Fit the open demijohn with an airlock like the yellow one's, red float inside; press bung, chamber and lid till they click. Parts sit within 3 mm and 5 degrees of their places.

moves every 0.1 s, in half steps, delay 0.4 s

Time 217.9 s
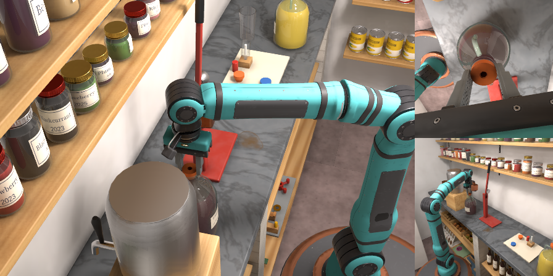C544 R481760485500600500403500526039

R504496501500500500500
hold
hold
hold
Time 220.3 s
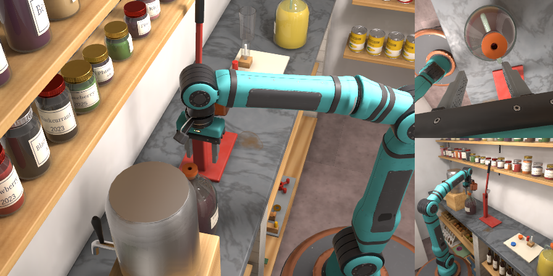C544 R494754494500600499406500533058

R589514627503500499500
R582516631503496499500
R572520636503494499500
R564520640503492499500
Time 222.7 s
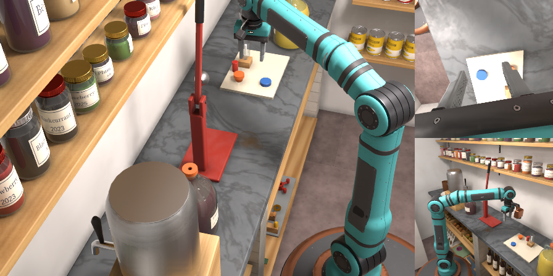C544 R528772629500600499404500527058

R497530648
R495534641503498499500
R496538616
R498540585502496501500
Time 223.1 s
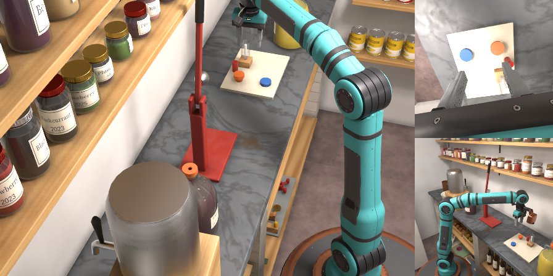C544 R527776653500600499404500527058

R499530548
R501516523
hold
hold
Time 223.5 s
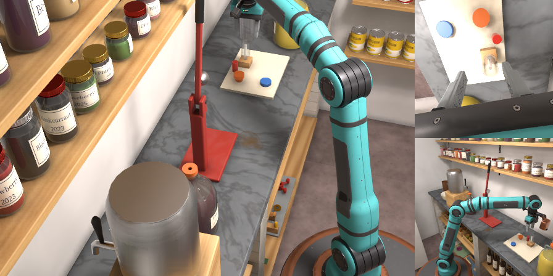C544 R526781670500600499404500527058

hold
hold
hold
hold
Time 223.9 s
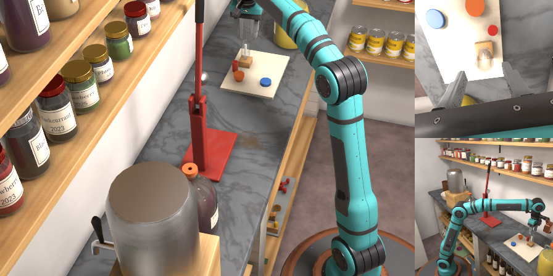C544 R527784673500600500403500526058

R499496496
R498496493
hold
hold
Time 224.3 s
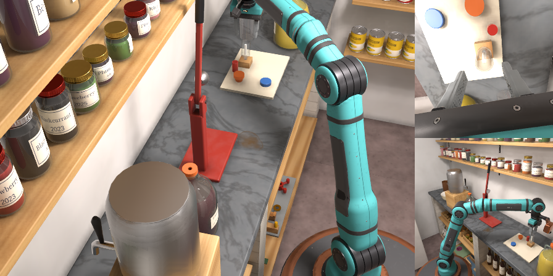C544 R527784673500600500403500526058

hold
hold
R501514496
R501534496
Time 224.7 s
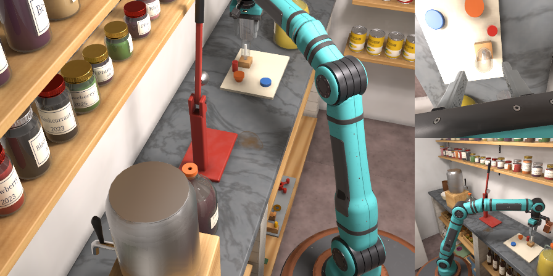C544 R526784673500600500403500526058

R501554498501500498500
R501564498
R499560497
R501550496
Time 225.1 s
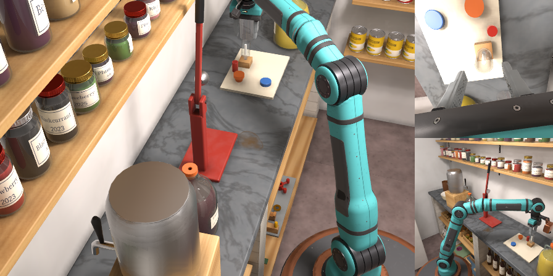C544 R526786672500600500403500526058

R501530496
hold
R501504498
R501500498500500500460
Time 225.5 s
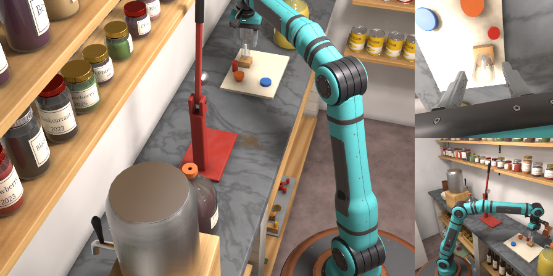C544 R526795673501600500403501526058

R501498498500500500460
R501498496500500500460
R501498496500500500490
R501498496500500500490
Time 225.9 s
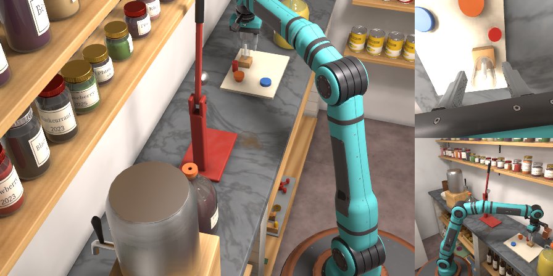C544 R526798673501600500403501526045

R501498498500500500490
hold
hold
hold
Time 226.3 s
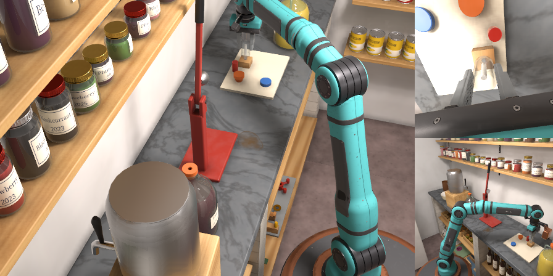C544 R526798673501600500403501526034

hold
R501472498
R502448494
R502430482
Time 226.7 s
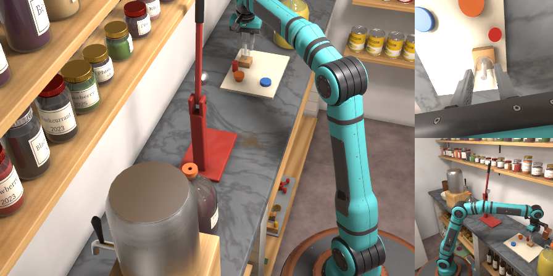C544 R526798673501600499403501526034

R503426463
R504430428
R506434397500502500500
R505442372
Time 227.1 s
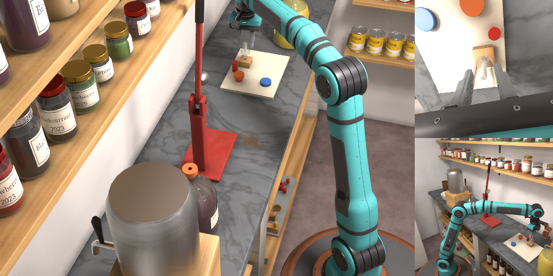C544 R526791672501600500403501526034

R503446358
R503452354
R503454352500502500500
R502454349
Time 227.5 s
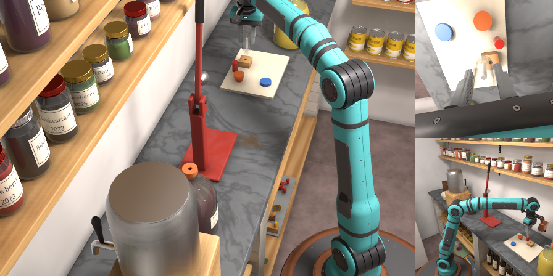C544 R527781657501600500404501526034

R504454348
R504456348
R506456349499502502500
R508458349
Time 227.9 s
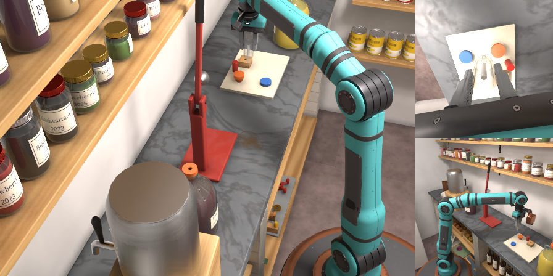C544 R527776637501600500404501527034

R508456349
R508458349498502499500
R508458349
R506460349498502499500
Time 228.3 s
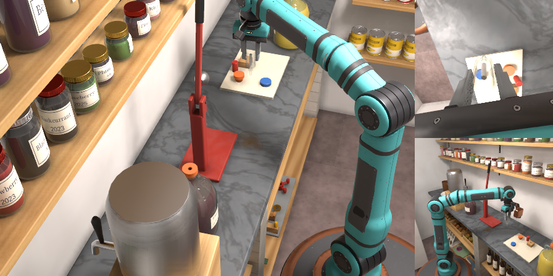C544 R528769614500600501404500528034

R506460349
R502460349
R498460350499502502500
R493462351497504501500
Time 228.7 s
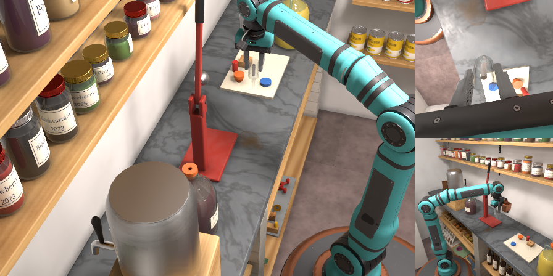C544 R529763591501600500404501529034

R489460350
R482460352498504499500
R476460352498506499500
R467458353498506499500
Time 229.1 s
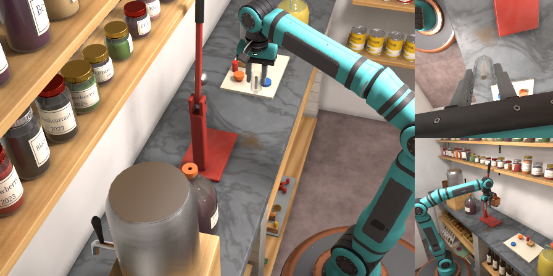C544 R529757568500600501405500530034

R460458355497508501500
R453456359497508501500
R445456363497510501500
R436456366497508501500
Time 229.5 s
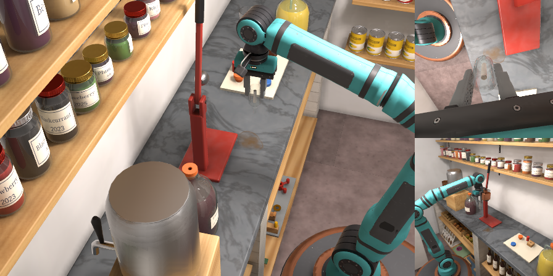C544 R524751542501600501406501533034

R426456369497508501500
R419458373
R411458377
R403460383498498499500
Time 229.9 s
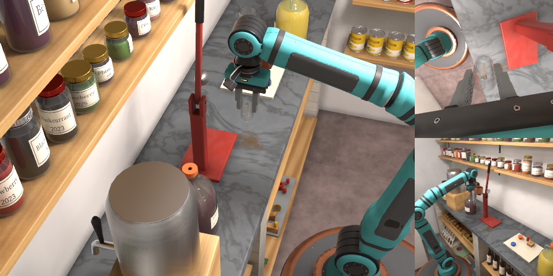C544 R517745524501600501407500537034

R397464387498494499500
R391470394498488499500
R389474401497482501500
R400482418497480501500
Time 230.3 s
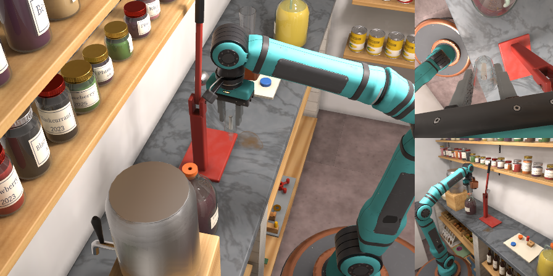C544 R502738503501600501408500539034

R420488436497480501500
R448494460
R473496481499492502500
hold
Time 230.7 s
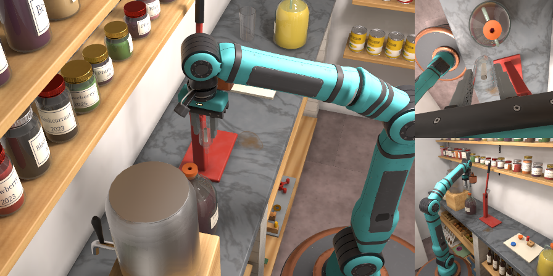C544 R488734490501600500405501532034

hold
hold
hold
hold
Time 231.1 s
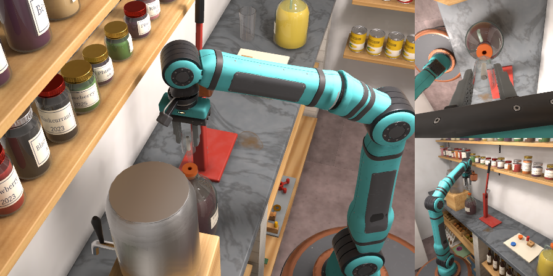C544 R481734485500600500403500526034

R506498502
R505498504
hold
hold
